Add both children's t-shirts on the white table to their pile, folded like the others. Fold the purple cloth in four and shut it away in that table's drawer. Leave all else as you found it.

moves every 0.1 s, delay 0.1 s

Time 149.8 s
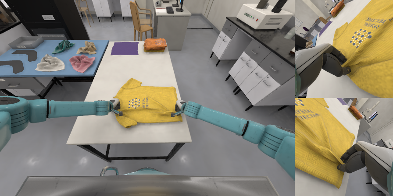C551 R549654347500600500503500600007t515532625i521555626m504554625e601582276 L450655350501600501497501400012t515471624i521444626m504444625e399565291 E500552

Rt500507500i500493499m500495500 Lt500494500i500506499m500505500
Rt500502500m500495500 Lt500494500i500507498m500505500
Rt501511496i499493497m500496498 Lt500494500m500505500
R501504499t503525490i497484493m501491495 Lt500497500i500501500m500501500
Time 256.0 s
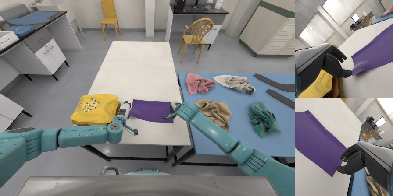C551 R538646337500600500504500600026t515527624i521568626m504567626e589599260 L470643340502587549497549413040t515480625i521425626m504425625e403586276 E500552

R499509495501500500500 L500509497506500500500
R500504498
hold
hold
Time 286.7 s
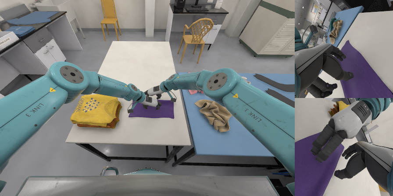C551 R508646369496596526400495504056t515511624i521582625m504582625e556557307 L506648350506597524400505504056t515489624i521418625m504418625e441553308 E500552

R499520497 L501514498e503515496
R499518497500500499500e493523491 L501513498e503514496
R500513498e495518492 L500509499e502510497
R500508499e497510495 L500505500e501506498
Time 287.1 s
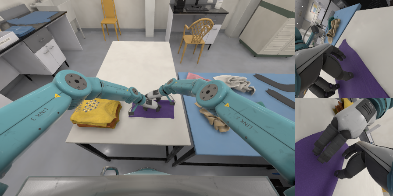C551 R508652368497597526400496504056t515511624i521582625m504582625e553564304 L506653349505597524400504504056t515489624i521418625m504418625e442557307 E500552

Re498504498 L500502500e501502499
hold
hold
hold
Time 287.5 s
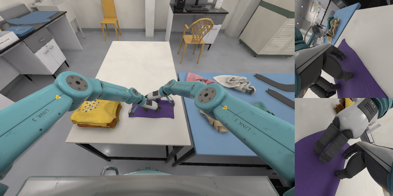C551 R508654368497597526400496504056t515511624i521582625m504582625e552566303 L506654349505597524400504504056t515489624i521418625m504418625e442558307 E500552

hold
R500502500 L500502501
R500503501 L500503501
R500504501 L500503500
R500504501 L500503501
L500504501
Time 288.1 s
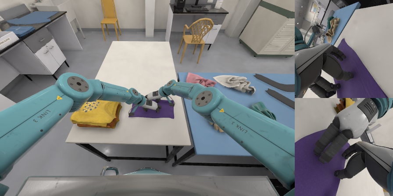C551 R508655368497597526400496504056t515511624i521582625m504582625e550569301 L507654350505597524400504504056t515489624i521418625m504418625e443559306 E500552

R500504499
R500503500500500500500 Lt500499500
hold
R501503500t501501501
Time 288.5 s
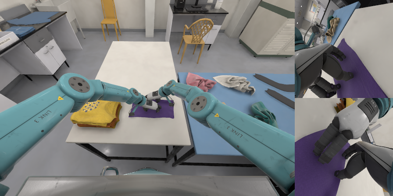C551 R508655368498596526400497504057t514511624i521582625m504582625e547572300 L507655350504597525400504503056t515489624i521418625m504418625e444559307 E500552

hold
Rt501502501 L500504501499501500500
R501504499501500500500 L500503501499501501500
R501503498502500500500 L500503501500500501500
R501503498t501502500
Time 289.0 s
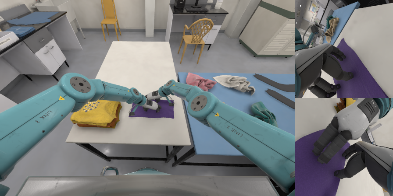C551 R508655369499596527400498504056t515511625i521582625m504582625e548571301 L507655350503597524400502504056t515489624i521417625m504418625e445559307 E500552

R501503499501499501500 L499503501500500500500
R500503499 L499503500
hold
Ri501499500 L500504500
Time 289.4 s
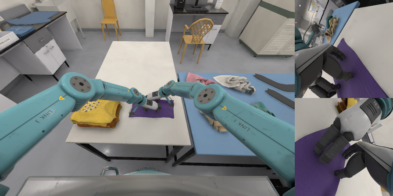C551 R508655368499596529400498504056t515511625i521583625m504582625e552567303 L507655350503597524400502504056t515489624i521417625m504418625e445559307 E500552

Rt501501500i501499501
hold
Lt501499501
hold
hold
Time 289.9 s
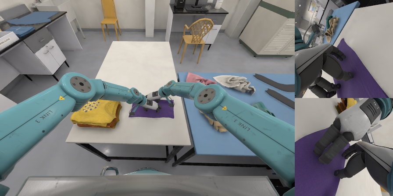C551 R508655368499596529400497504055t515512625i521582626m504582625e552567303 L507655350503597524400502504056t515489625i521418625m504418625e445559307 E500552

Li501501500
hold
R500504499i500500499 L499504500500500501500
hold
Rt500501499 L499503499t500500499
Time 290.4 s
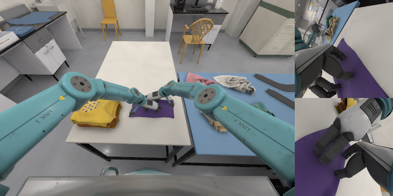C551 R508655368499596529400497504055t515511625i521582626m504582625e552567303 L507655350502597525400501504055t515488625i521418625m504418625e445558307 E500552

R501504500
L499504500
hold
hold
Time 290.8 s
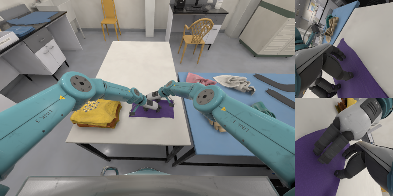C551 R508655368499596529400498504055t515512624i521582625m504582625e551568303 L507655350502597525400502504055t515488624i521418625m504418625e445558307 E500552

Rt500504501i500497501m500498501 Lt500497500i500503500m500503500
Rt500506501i500495501m500495501 L499504500t500495500i500505500m500505500
Rm500495500 Lm500505500
R501504499i500495500m500494499 Lt500495500i500505500m500505500
Rt501504500m500494500 Lt500496500i500505500m500505500
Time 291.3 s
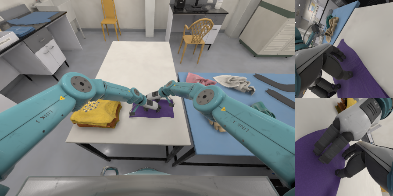C551 R508655368498596529400497503050t514515624i521581626m504578626e551568303 L507655350503597525400502504049t515485624i521419625m504422625e445558307 E500552

Rt501504500i500495500m500495500 L499505500t500496500m500505500
Ri500495500m500495500 Li500505500m500505500
Rt501505500i500495500m500494500 L498504500t500496500i500505500m500505500
Rt501505500i501495500 Lm500505500
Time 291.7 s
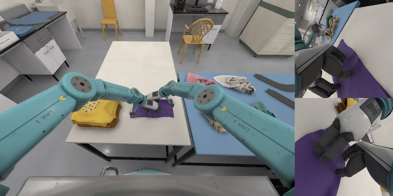C551 R508655368498596529400497504043t514517625i521579626m504572625e552567303 L507655350503597525400502504042t515482624i521422625m504428625e445559307 E500552

Rt501505500i501494500m500495500 Lt500496500i500505500m500505500
Rt501505500m500494500 Lt500496500m500505500
Rt501505500i500493500 Lt500496500m500505500
Rt500505500m500495500 Lt500496500i501505500m500505500
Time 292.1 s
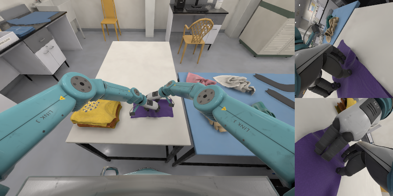C551 R507654368498596529400497504035t515521625i521577626m504565626e552567303 L507655350503597525400502504034t515478624i520424625m504433625e445558307 E500552

Rt500506500i500493500m500494500 Lt500496500m500505500
Rt500506500i500492500m500494500 Lt500496500i501505500m500506500
Rt500506499i501491499m500494499 Lt500495500i500505500m500506500
Rt500506500i501490499m500494500 Lt500495500i500505500m500506500
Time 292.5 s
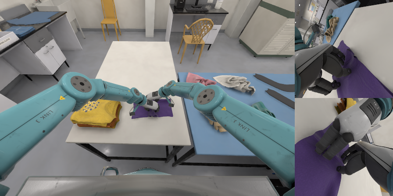C551 R507654368498596529400497503025t515527625i520574626m504558626e552567303 L507655350503597525400502504026t515475624i521427625m504439626e445558307 E500552

Rt500505500i501490499m500494500 Lt500495500i500505500m500506500
Rt500504500m500495500 Lt500495500i500505500m500506500
Rt500506499i500492499m500494499 Lt500495500i501505500m500506499
Rt500506499i500492499m500495499 Lt500495500i501505500m500506499
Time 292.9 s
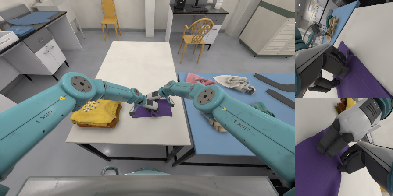C551 R507654368498596529400497504013t515531625i521566626m504552626e552567303 L507655350503597525400502504015t515469625i521432625m504446626e445558307 E500552

Rt501506500m500496500 Lt500495500i501505500m500506499
R502504499t501506500i500493500 Lt500494500i500505500
Rt501501499i500493499 Lt500494499i500505500
Ri500493499m500497499 Lt500493499i500505500
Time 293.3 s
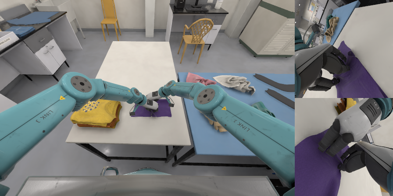C551 R507654368498596529400497503006t515534626i521561626m504549627e552567303 L507654350503597525400502504005t515464625i521438625m504451626e445558307 E500552

Ri500491499 Lt500493499i500505500
L498505499500500501500t500498499i500506500m500502499
Rt500502500i500492499 Li500507499
Ri500491498 Li500508499
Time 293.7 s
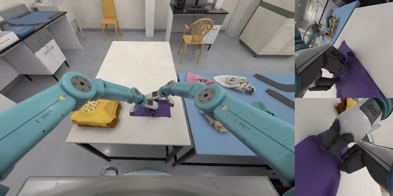C551 R507654368498596529400497504005t515532624i521557627m504547626e552567303 L507654350502597525400502504002t514462625i521440626m504450626e445558307 E500552

Rt500502500i500491498 Li500507499
R503504499t501510497i499492497m500497498 Lt501491498i500505498m501504498
Rt502523492i498485494m501493496 Lt503478492i499513494m501508496
Rt504533485i497479489m501490493 L498505499t505466485i499520490m501513493
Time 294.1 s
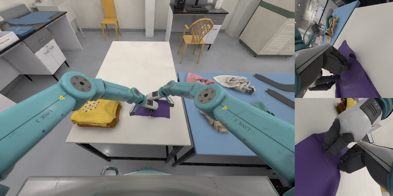C551 R507654368498596529400497504000t515533625i521550626m504546625e552566303 L507654350502597525400502504001t514464625i521445626m504451626e445558307 E500552

Rt504534484i498477488m501489493 Lt505464482i498521489m501514492
R501504501 Lt505465482
Ri497478488
hold
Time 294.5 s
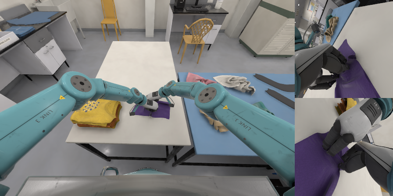C551 R507654368498596529400497504000t516536624i521550625m505546625e552567303 L507654351502597525400501503000t515462625i521447625m504450626e445558307 E500552

R502503500
L499505498
hold
Ri497477488
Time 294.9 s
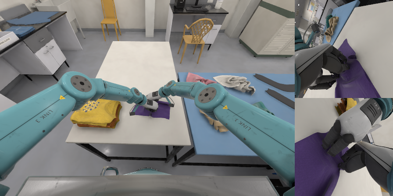C551 R508654368498596529400497504000t516536624i522550625m505546625e552566303 L507654351502597525400501503000t516462624i522447625m504451626e445558307 E500552

R501504500
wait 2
L499506498
hold
R501503500 L499505498
hold
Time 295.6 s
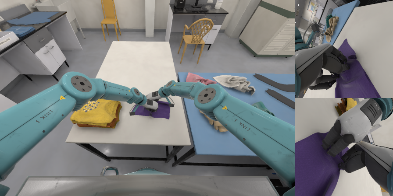C551 R508654368498596529400497503000t516536624i521550625m505546625e552567303 L507654351502597526400501503000t516462624i522447625m504451626e445558307 E500552

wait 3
R501504500
hold
hold
R501503500
hold
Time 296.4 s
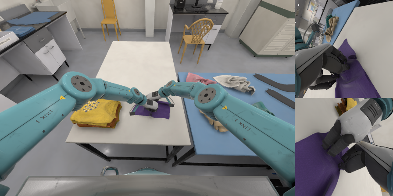C551 R507654368498596529400497504000t516536624i521550625m505546625e552567303 L507654351502597525400501503000t516462624i522447625m504451626e445558307 E500552

hold
L499504497
L499503497499501500500t503472486i497516492m501510494
L498502497499501499500t501490495i498502498m500496498
L497501498t500509499i500489500m500484500
